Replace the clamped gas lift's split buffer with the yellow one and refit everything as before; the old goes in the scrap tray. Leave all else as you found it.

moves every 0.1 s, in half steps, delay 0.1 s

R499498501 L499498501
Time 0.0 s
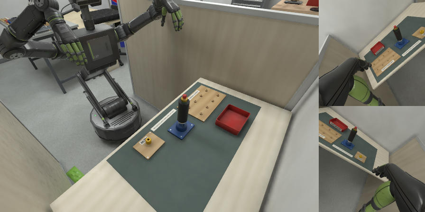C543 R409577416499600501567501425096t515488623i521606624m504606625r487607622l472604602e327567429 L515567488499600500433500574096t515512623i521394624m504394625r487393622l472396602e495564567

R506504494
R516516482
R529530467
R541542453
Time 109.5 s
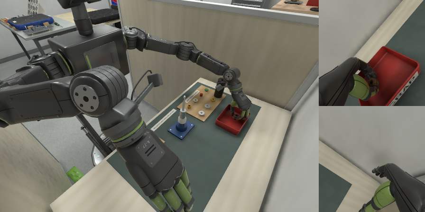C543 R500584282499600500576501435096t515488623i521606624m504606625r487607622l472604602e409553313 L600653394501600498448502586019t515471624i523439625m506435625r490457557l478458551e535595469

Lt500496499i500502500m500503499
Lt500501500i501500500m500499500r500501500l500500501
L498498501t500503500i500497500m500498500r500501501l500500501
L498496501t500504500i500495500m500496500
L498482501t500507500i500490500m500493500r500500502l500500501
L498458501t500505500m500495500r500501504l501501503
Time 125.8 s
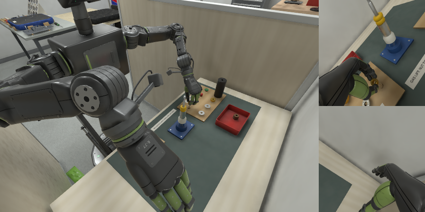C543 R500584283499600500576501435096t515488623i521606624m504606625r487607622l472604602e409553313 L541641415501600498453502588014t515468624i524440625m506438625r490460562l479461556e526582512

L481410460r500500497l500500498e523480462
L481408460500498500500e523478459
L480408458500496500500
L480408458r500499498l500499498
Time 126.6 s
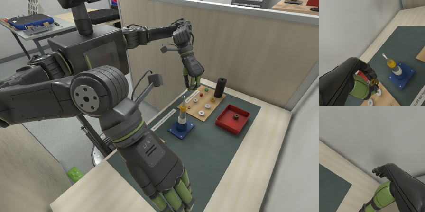C543 R500584282499600500576501435096t515488623i521606624m504606625r487607622l472604602e409554313 L533603397501600498449502586014t515468624i524440625m507438625r491459557l479460552e535571491

L471444436e512460419
L466468429r500498499l500499499e508468416
L471488440
L481500460
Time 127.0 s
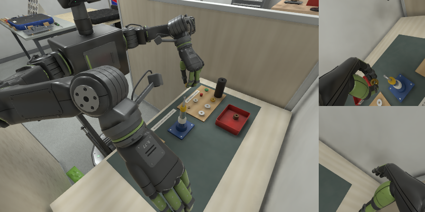C543 R500584282499600500576501435096t515488623i521606624m504606625r487607622l472604602e409553313 L527593383501600498449502586014t515468624i524440625m507438625r490458556l478458551e537564474

L491502482
L495500496
hold
hold
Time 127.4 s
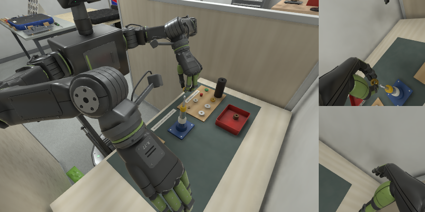C543 R500584282499600500576501435096t515488623i521606624m504606625r487607622l472604602e409553313 L526593379501600498449502586014t515468624i524440625m507438625r490457556l478458550e537564471

hold
hold
L499498503
L500500504
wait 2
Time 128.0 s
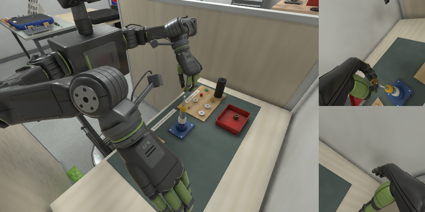C543 R500584282499600500576501435096t515488623i521606624m504606625r487607622l472604602e409553313 L526594379501600498449502586014t515468624i524440625m507438625r490457556l478458550e537565472

hold
L498516501
L498536504
L498542504
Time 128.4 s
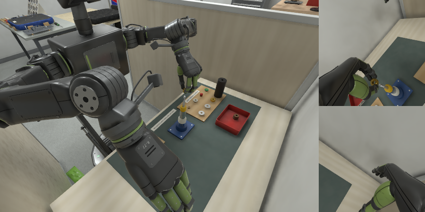C543 R500584282499600500576501435096t515488623i521606624m504606625r487607622l472604602e409553313 L526596379501600498449502586014t515468624i524440625m507438625r490457556l478458550e537565472

L499536503
L498538501
L498546501
L497552502
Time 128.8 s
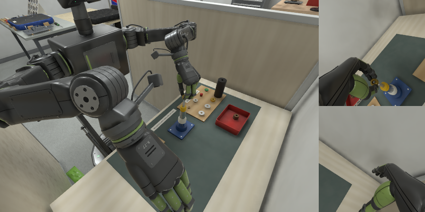C543 R500584282499600500576501435096t515488623i521606624m504606625r487607622l472604602e409553313 L526607380501600498449502586014t515468624i524440625m507438625r490457556l478458550e538571473

L498550504
L499538503
L498526501
L498512501
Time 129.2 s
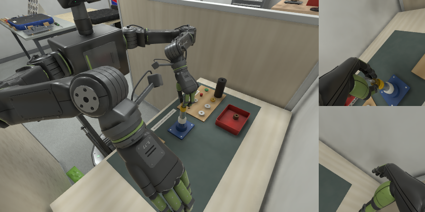C543 R500584282499600500576501435096t515488623i521606624m504606625r487607622l472604602e409554313 L526615380501600498449502586014t515468624i524440625m507438625r490457556l478458550e538575474

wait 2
Lt501494498i500503499m499503499
L498496501t500498500i500501500m500501500
Lt500501500i500499500m500499500
L498492501t500503500i500497500m501497500
